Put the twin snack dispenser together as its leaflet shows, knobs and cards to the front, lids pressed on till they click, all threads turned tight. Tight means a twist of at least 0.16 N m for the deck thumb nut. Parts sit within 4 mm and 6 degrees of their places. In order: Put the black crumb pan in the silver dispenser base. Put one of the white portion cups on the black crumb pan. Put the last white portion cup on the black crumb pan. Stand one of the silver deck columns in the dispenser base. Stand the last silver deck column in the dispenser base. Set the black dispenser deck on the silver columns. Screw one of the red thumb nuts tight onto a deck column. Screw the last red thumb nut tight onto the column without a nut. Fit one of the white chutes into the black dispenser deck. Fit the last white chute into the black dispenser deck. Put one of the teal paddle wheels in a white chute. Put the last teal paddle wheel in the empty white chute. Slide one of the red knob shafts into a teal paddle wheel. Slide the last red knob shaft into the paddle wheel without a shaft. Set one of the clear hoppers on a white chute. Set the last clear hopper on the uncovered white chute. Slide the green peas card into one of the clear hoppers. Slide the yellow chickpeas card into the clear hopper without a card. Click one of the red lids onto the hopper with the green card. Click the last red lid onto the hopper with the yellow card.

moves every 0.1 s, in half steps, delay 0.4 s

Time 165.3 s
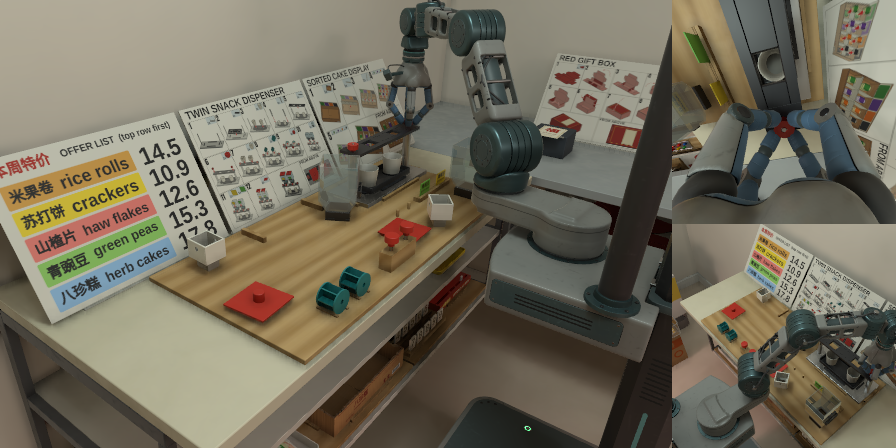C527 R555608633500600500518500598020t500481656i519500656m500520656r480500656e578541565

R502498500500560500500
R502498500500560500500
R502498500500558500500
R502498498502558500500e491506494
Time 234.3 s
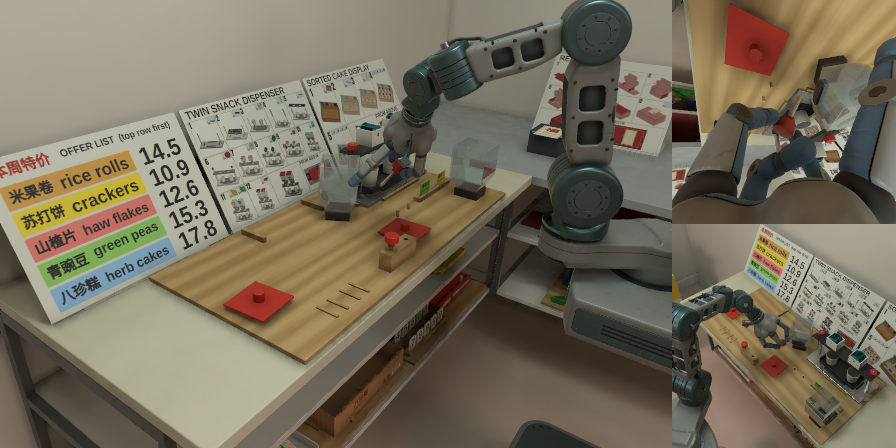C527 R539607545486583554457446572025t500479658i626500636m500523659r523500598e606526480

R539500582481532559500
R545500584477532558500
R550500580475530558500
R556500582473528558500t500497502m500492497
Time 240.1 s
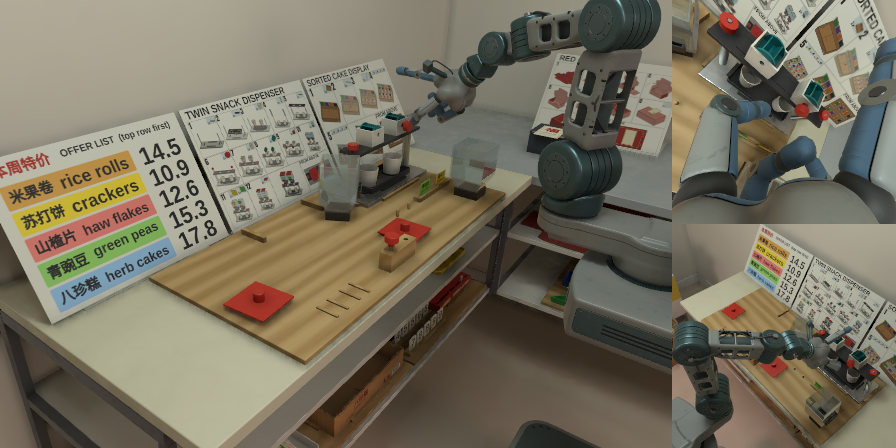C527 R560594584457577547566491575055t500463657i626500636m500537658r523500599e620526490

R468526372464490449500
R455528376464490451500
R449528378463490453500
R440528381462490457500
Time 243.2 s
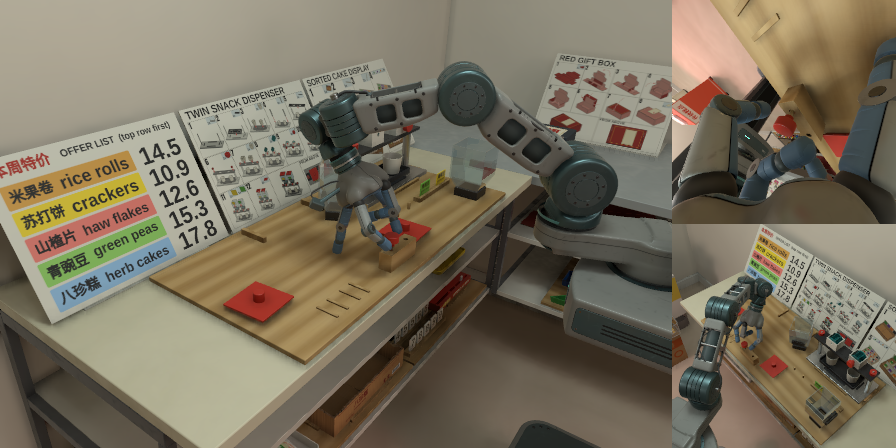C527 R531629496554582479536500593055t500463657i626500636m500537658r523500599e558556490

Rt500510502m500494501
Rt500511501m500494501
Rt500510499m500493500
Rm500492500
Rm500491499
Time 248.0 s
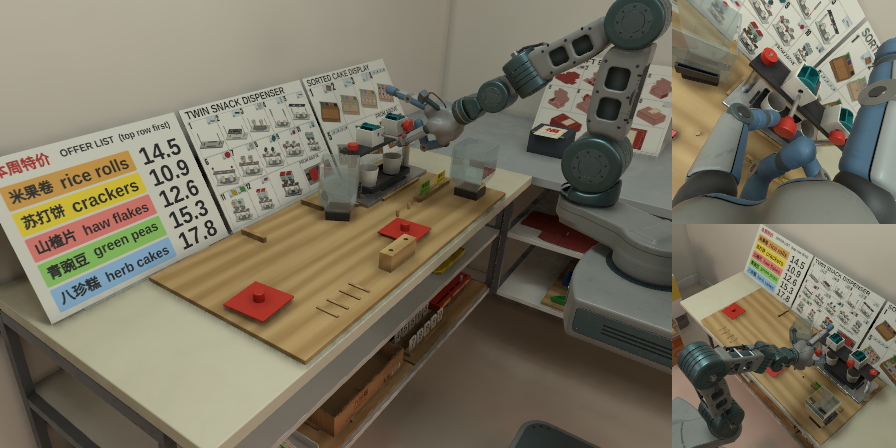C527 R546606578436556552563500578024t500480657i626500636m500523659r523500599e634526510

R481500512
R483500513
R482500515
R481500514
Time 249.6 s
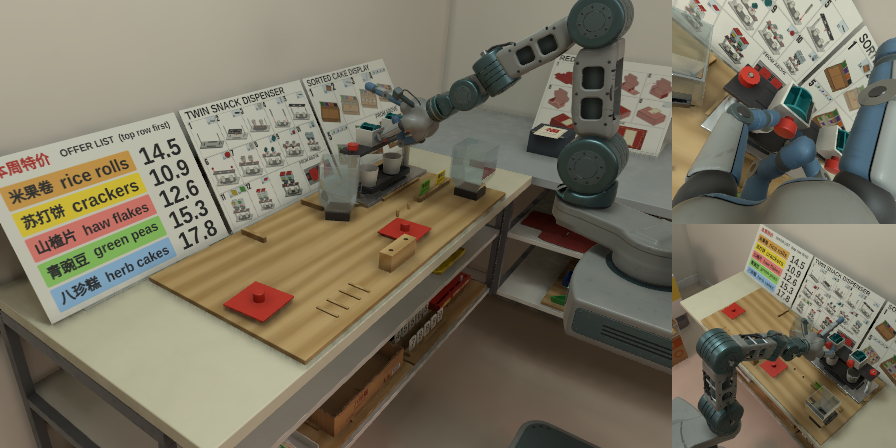C527 R534606587437556553564500577024t500480657i626500636m500523659r523500599e622527517

Rt500492497
Rt500493500m500507500
Rt500496502
hold
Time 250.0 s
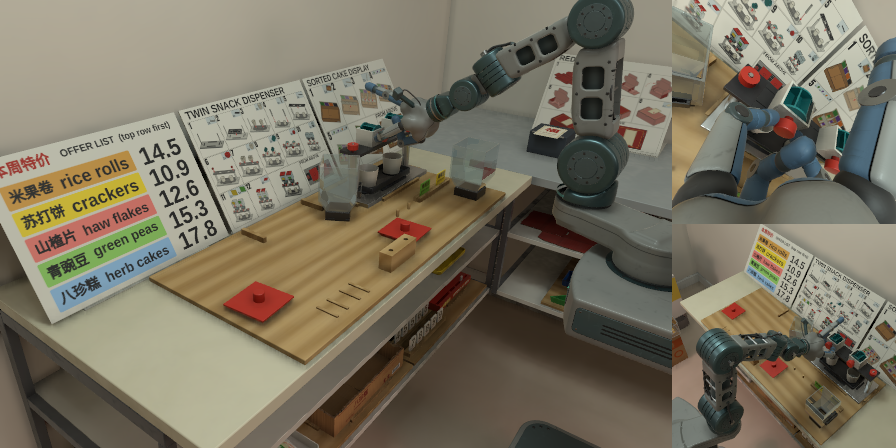C527 R534606587437556553564499577034t500473656i626500636m500526658r523500599e622527517

hold
hold
hold
hold
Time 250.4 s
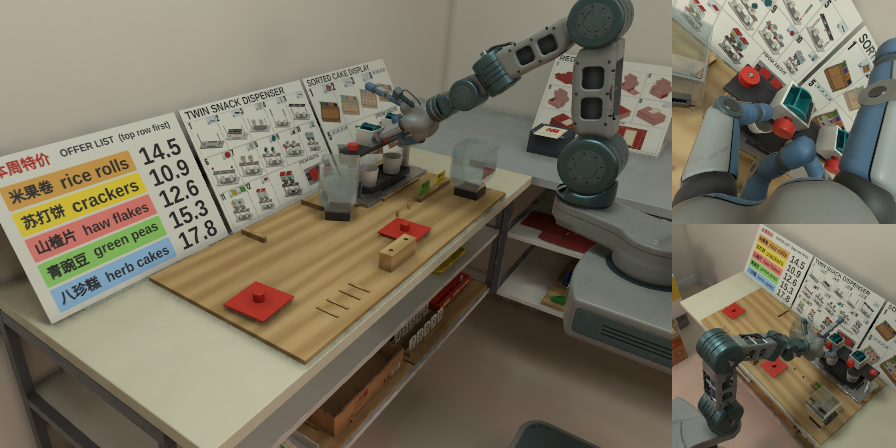C527 R534606587437556553564499577046t500467657i626500636m500533658r523500599e622527517

R516492485498500500500t500479500i439500523m500521499r468500544
R530482468497498493500t500472501i434500522m500528500r425500559
R528470445494492478500t500476500m500525499r428500550
R517466424490484461500m500513499r448500522
R503466413485478448500r468500504
R493466408480476442500
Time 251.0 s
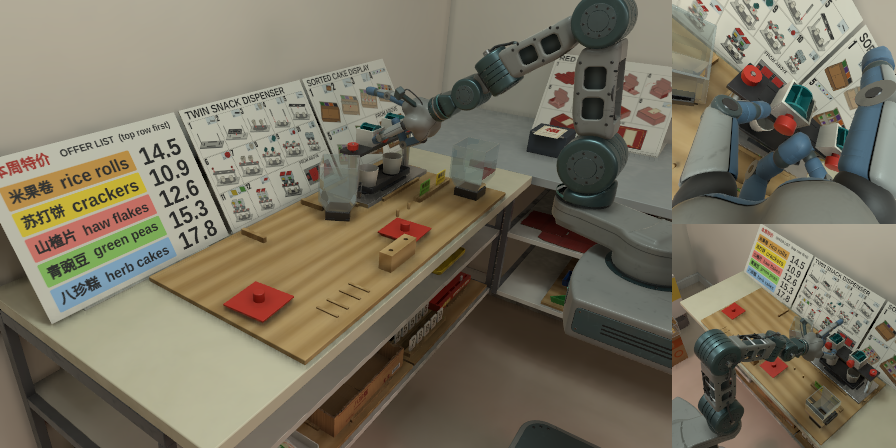C527 R537604583437558553564499577077t500451658i587500657m500547658r502500635e626526513

R485468407478472442500r489500501
R479472407475470443500
R477472407473468445500
R475474407470466449500
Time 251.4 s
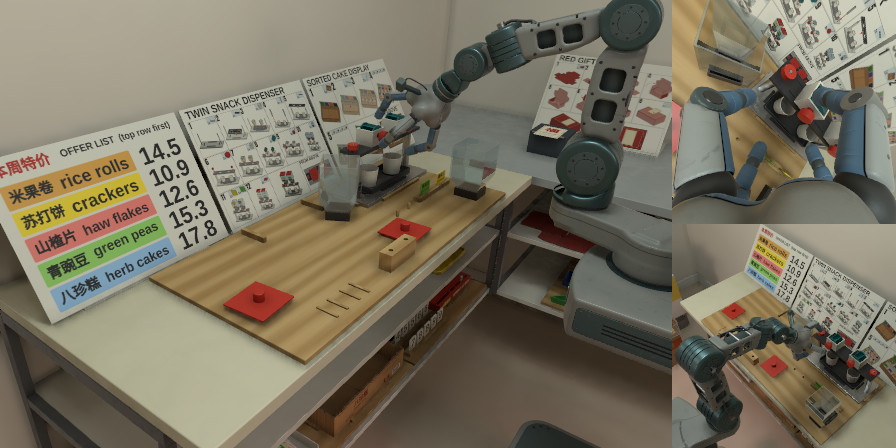C527 R540598566454580538550488586101t500440657i561500658m500560657r444500657e629526506

R475478409471470457500
R477484415473474463500
R484492433482484478500
R490500453492494490500
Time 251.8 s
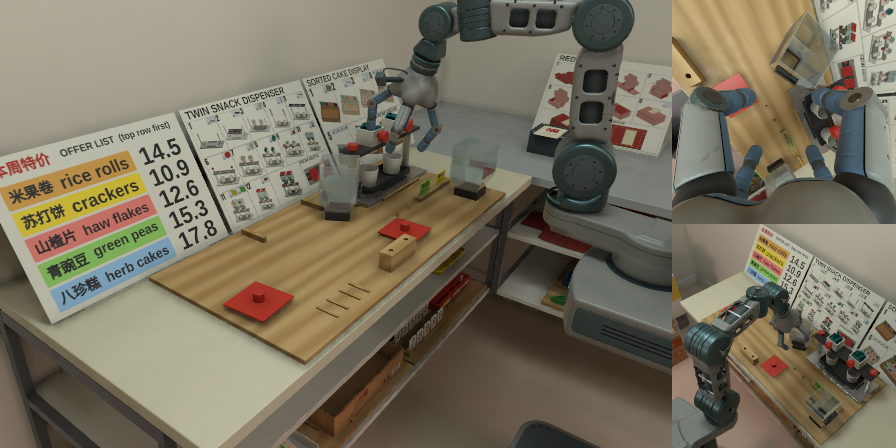C527 R536592546483598514523490597102t500439657i561500658m500560657r440500658e613527508

R497502475
R498502491
hold
hold
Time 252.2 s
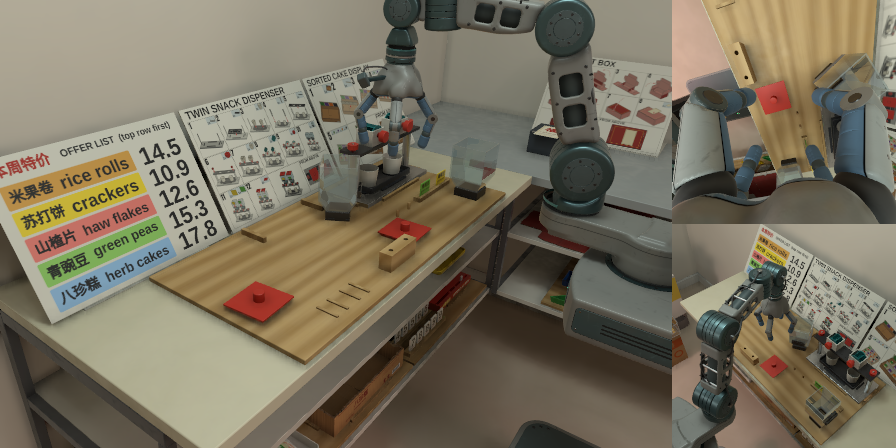C527 R533590531500600500511500599102t500439657i561500658m500560657r440500658e602529508

B500500499
B505500490
B513500473
R499502506 B521499455
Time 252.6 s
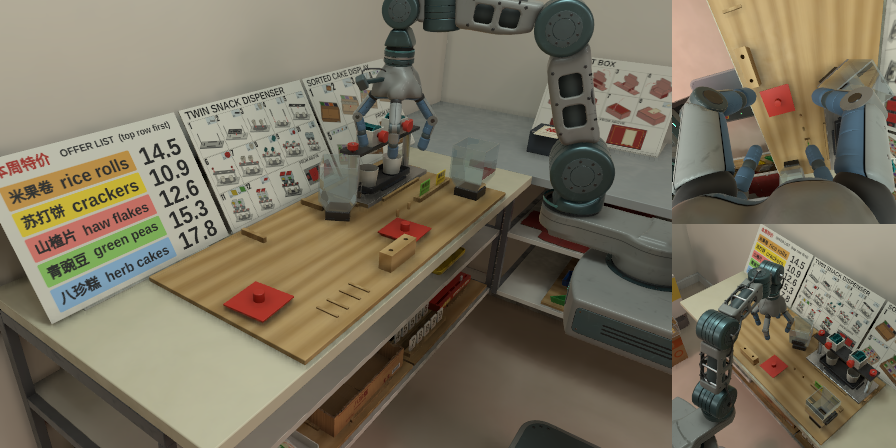C527 R533591530500600500511500599102t500439657i561500658m500560657r440500658e602529508

R501502506 B527499444
B529498441
B527499443
B523499453
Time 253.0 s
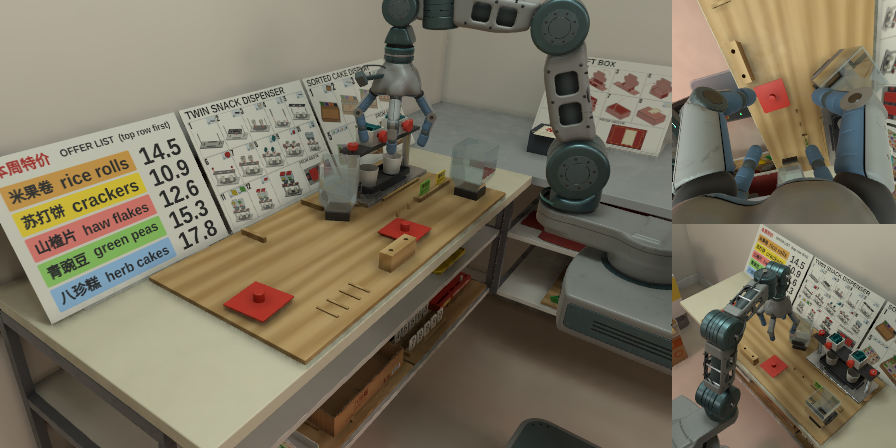C527 R534591543500600500518500598102t500439657i561500658m500560657r440500658e601529516

B516499468
B508500486
R499498494 B506500508
B512500528
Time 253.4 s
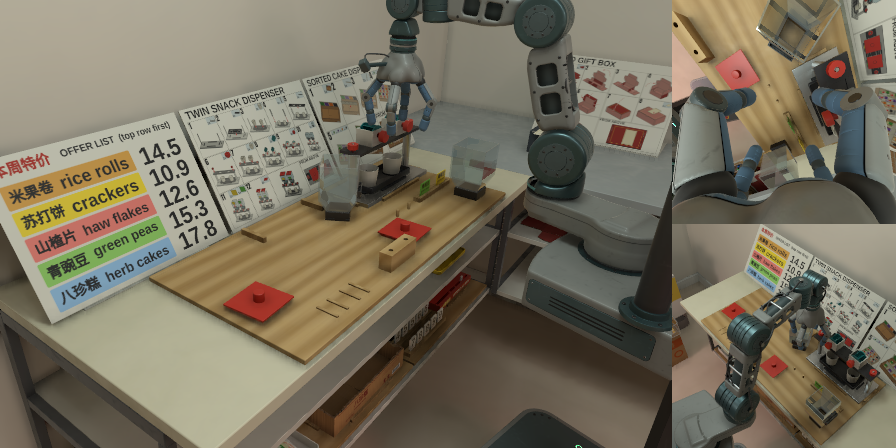C527 R541591572500600500535501594102t500439657i561500658m500560657r440500658e602529534

B519501545
R496502501 B525501556
R497500497 B528501559
B527501557
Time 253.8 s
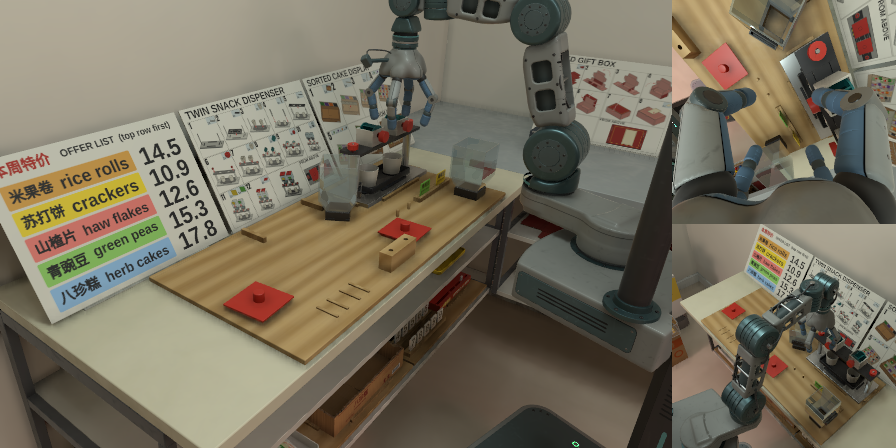C527 R537590574499600500534500594102t500439657i561500658m500560657r440500658e599529537

B522501549
B515501533
R504498501 B506500513
R505498505
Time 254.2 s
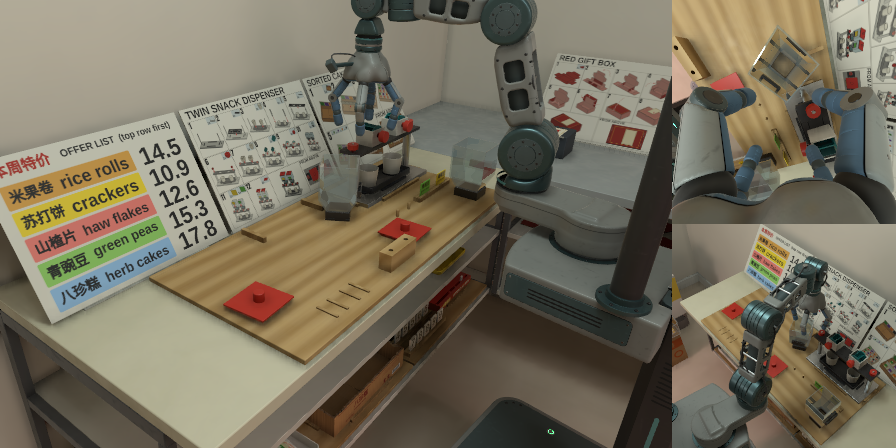C527 R514591562500600500517500599102t500439657i561500658m500560657r440500658e581529535

hold
hold
hold
hold
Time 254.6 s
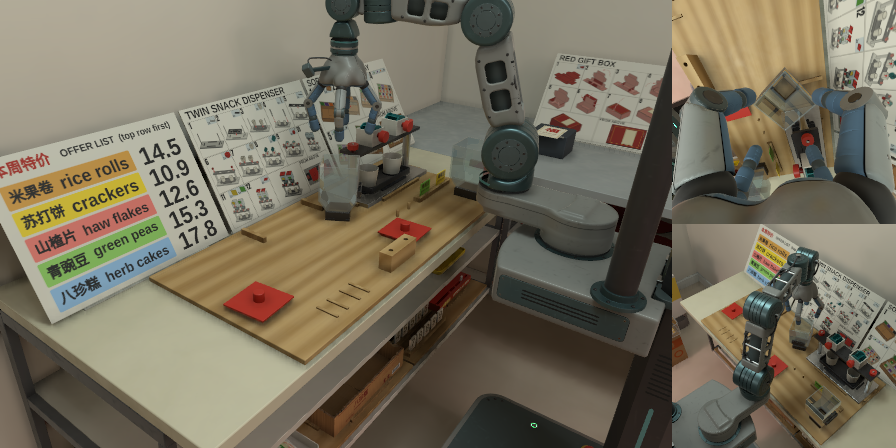C527 R507591556500600500511500599102t500439657i561500658m500560657r440500658e576529534

hold
hold
hold
hold
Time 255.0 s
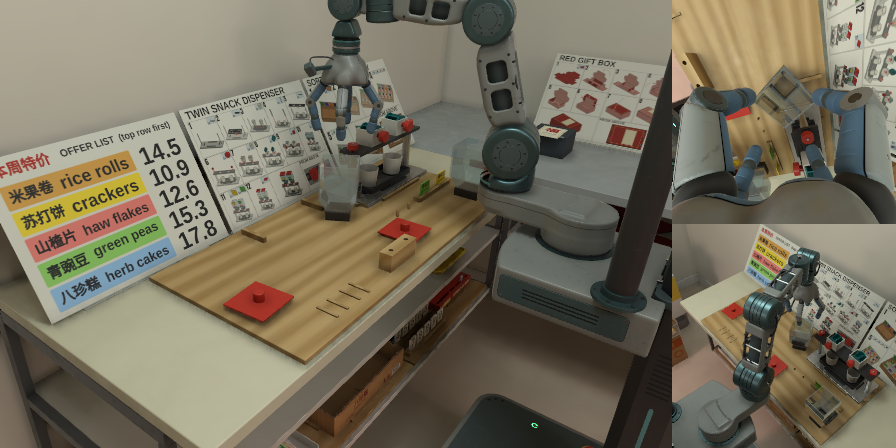C527 R508591557500600500511500599102t500439657i561500658m500560657r440500658e576529534

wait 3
R497516497
R493532494500498500500
R491550494500496500500
R493562494
R497570497
R498572500
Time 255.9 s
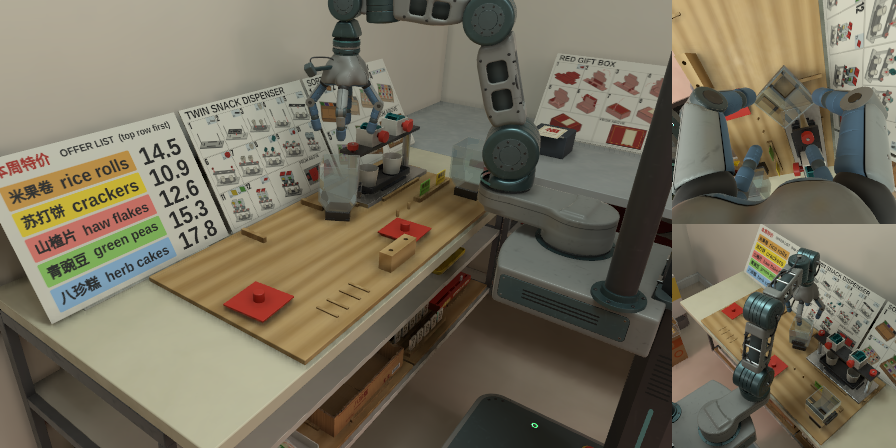C527 R507593556500600500511500599102t500439657i561500658m500560657r440500658e576529534

R500568500
R500560500
R500546500
R500532500
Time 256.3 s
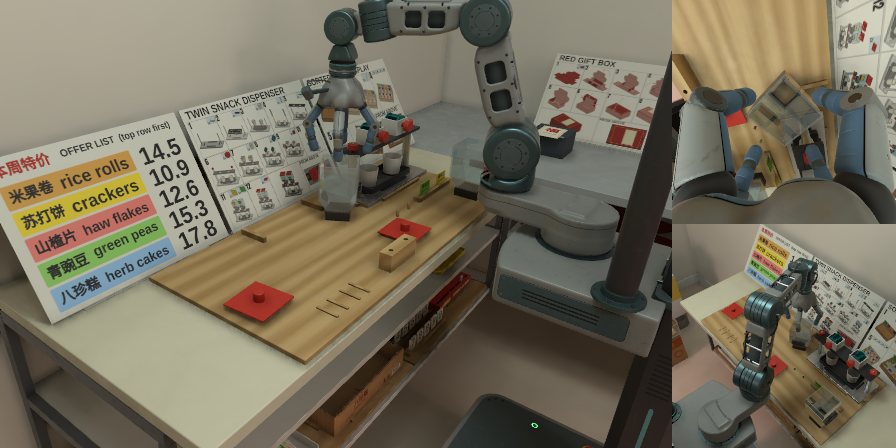C527 R506606555500600500510500600102t500439657i561500658m500560657r440500658e573530535

R502516500
hold
hold
R500500500
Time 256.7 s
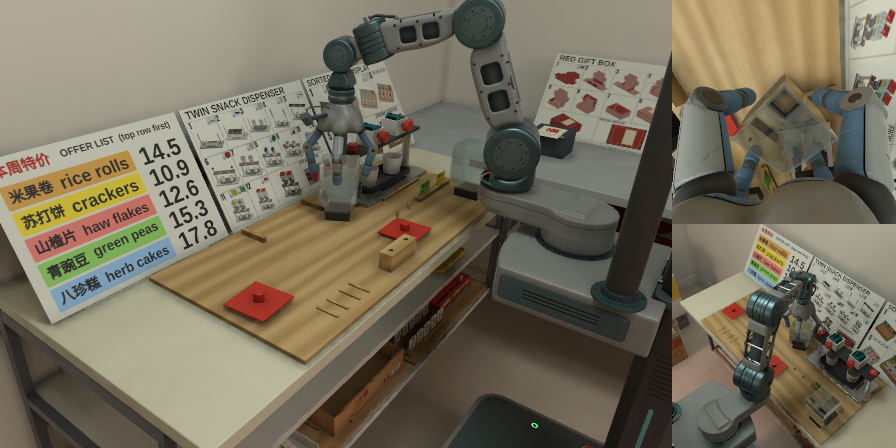C527 R506618555500600500510500600102t500439657i561500658m500560657r440500658e571531535

Rt500506500i494500500m500494500r506500500
Rt500512500i488500500m500488500r512500500
Rt500512500i488500500m500488500r512500500
Rt500511500i488500500m500489500r511500500
Rt500502499i496500499m500495499r503500499
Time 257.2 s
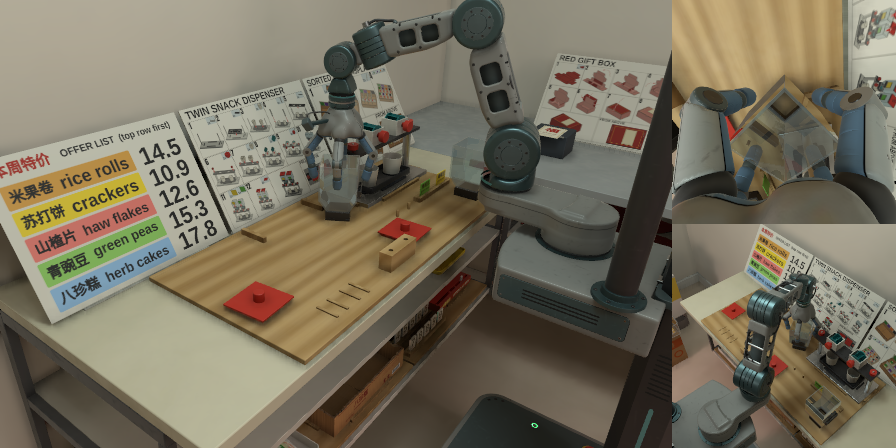C527 R506620555500600500510500600101t500440657i561500658m500560657r440500658e571531535

Rt500505499i490500498m500489498r509500498
Rt500508498i486500497m500485497r513500497
hold
hold
R500478500
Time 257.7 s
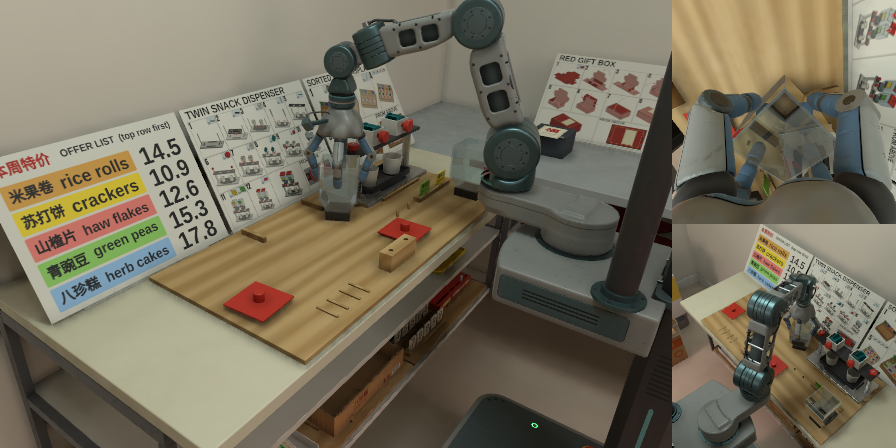C527 R506620555500600500510500600085t500448657i552500658m500552657r448500657e571531535

R502452502
R503424505500506500500
R505406507500512500500
R506390511500516500500
R511386517500518500500
R512410519500516498500
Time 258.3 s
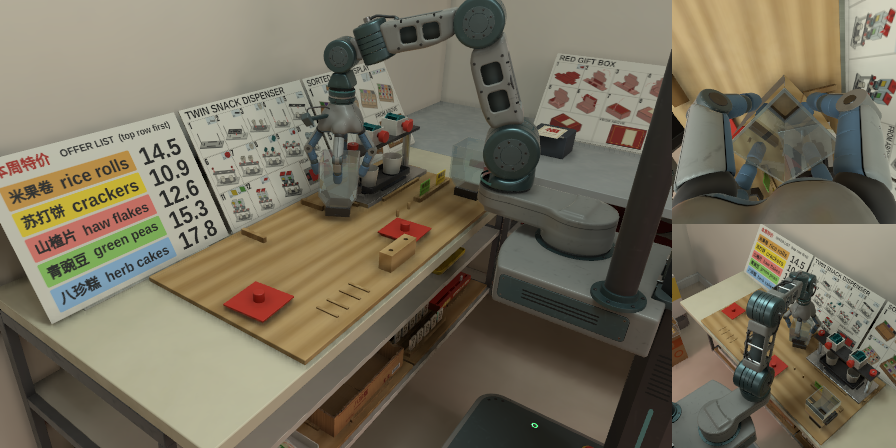C527 R506613555500600500510500599085t500448657i552500658m500552657r448500657e574530535

R512440521500512498500
R510456521500508498500e490500492
R511458517500508500500
R511456515500510500500
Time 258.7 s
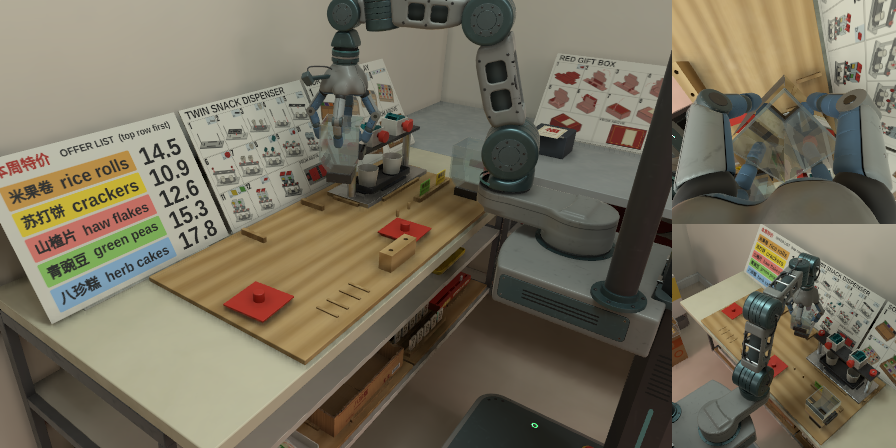C527 R508590558499600500522500598085t500448657i552500658m500552657r448500657e576529534

R524444540500514500500
R540432570500520500500
R553440587500522500500
R561462597500524500500
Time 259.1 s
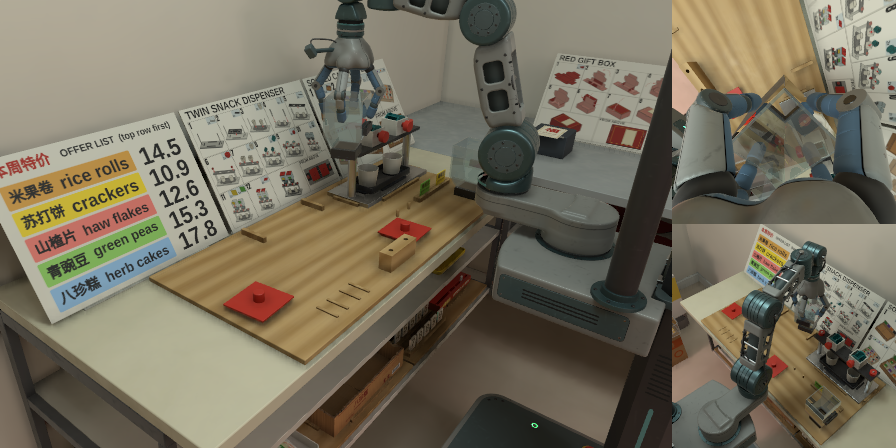C527 R510580562499600500528500596085t500448657i552500658m500552657r448500657e575529533

R563484606500524500500
R564498608500522500500
R565506606500520498500
R563508606500520498500
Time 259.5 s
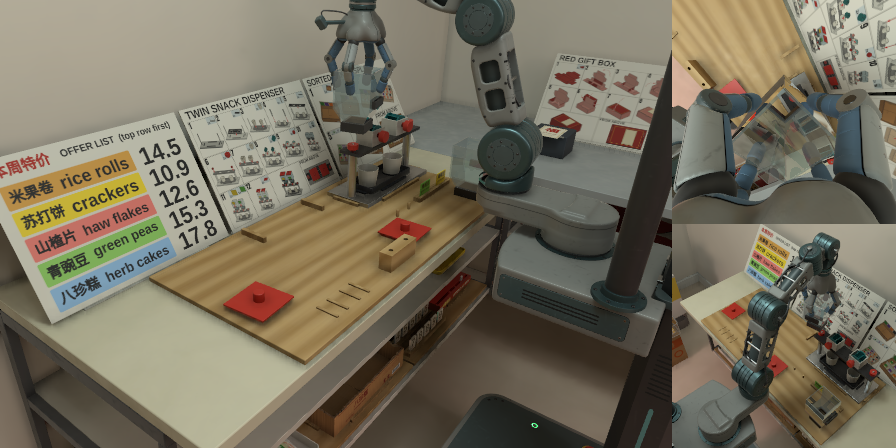C527 R519568577499600500542500591085t500448657i552500658m500552657r448500657e575530541

R559510597500516500500
R552512583500510500500
R538514561502506500500
R526514542
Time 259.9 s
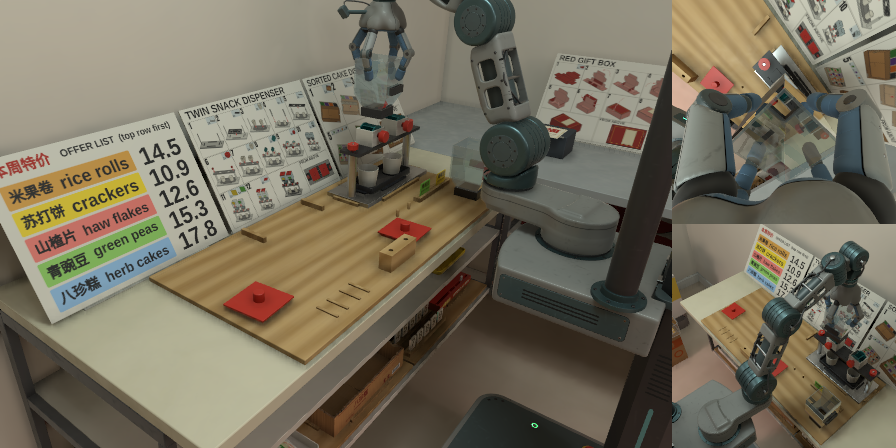C527 R532568600500600500556501583085t500448657i552500658m500552657r448500657e578533554

R513508523
hold
R500500500
hold
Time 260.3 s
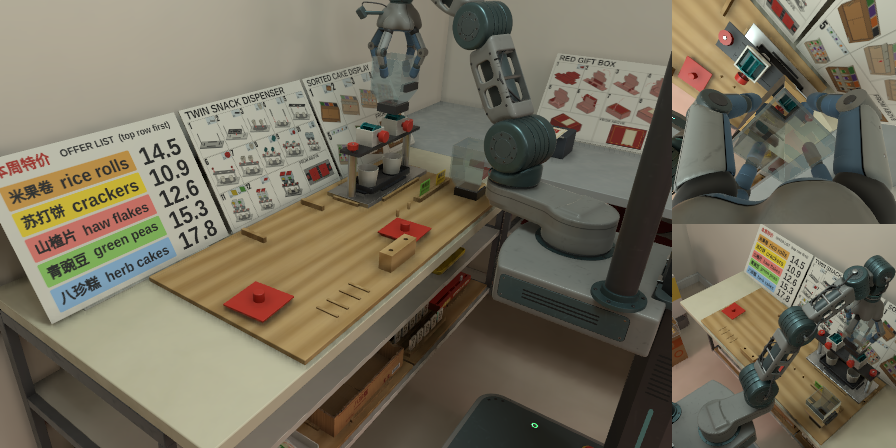C527 R542571616499600499562501579085t500448657i552500658m500552657r448500657e581537563

hold
hold
hold
hold
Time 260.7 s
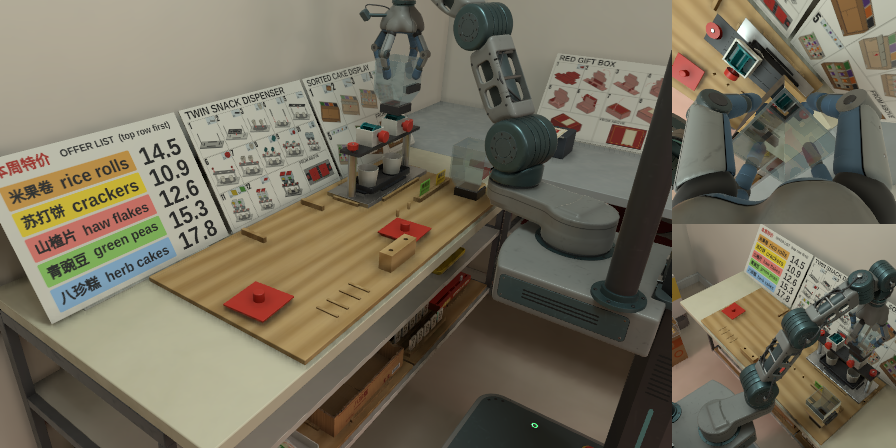C527 R543572618499600500562501579085t500448657i552500658m500552657r448500657e581537564

hold
R500500500
R500504500
R500508498
R500510498
R500510500
R500510500
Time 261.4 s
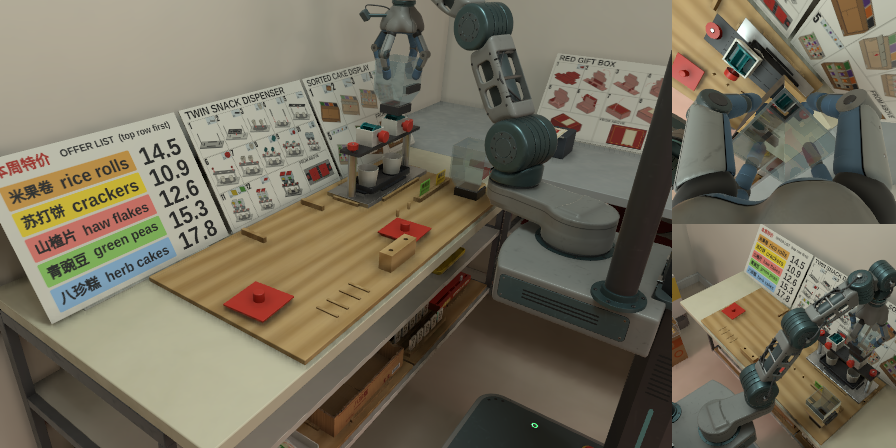C527 R543572618499600500562500579085t500448657i552500658m500552657r448500657e581537564

R500510500
R500508498
R500508500
R500508500
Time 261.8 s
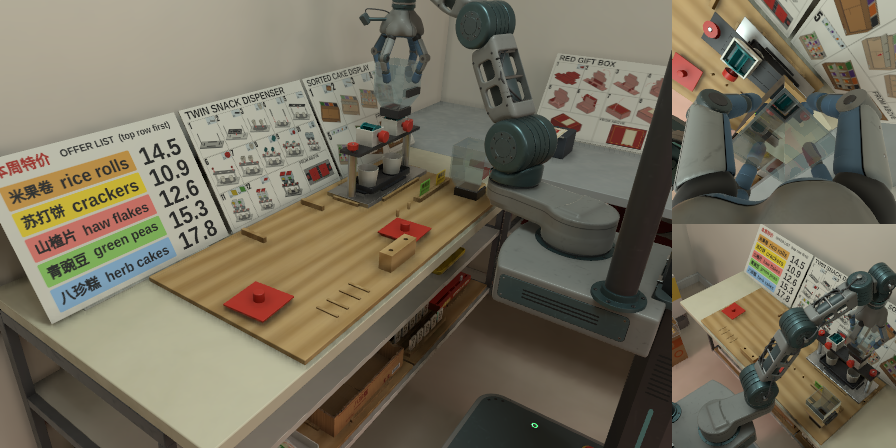C527 R543575618499600500562500579085t500448657i552500658m500552657r448500657e582536562

R500508500
hold
hold
Rt500507499i489500498m501488498r511500498
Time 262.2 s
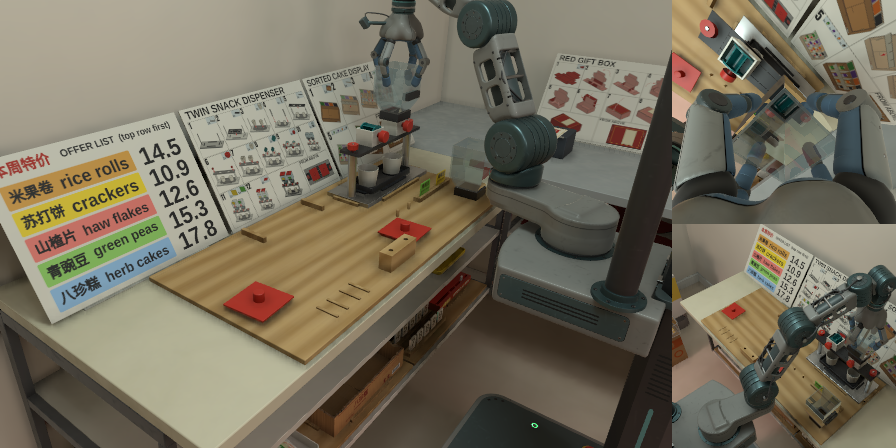C527 R543577618499600500562501579085t500448657i552500658m500552657r448500657e582535561

Rt500503499i495500499m500495499r504500499
Rt500499500i501500500m500501500r499500500
Rt500497500i503500500m500503500r497500500
Rt500495500i505500500m500505500r495500500
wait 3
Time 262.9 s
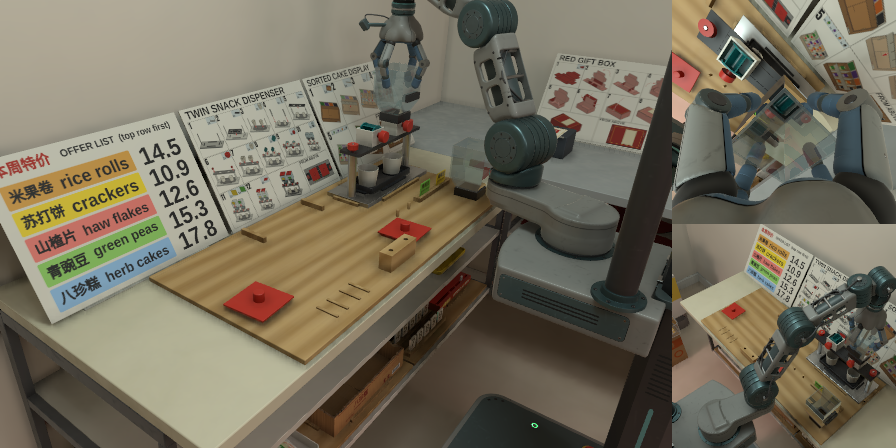C527 R543577618499600500562500579089t500447657i554500658m500554657r447500657e582535561

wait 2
R500478498505500503500t500494500i506500500m500506500r494500500
R502456498512500509500
R503438497518500512500
R505430497518498512500
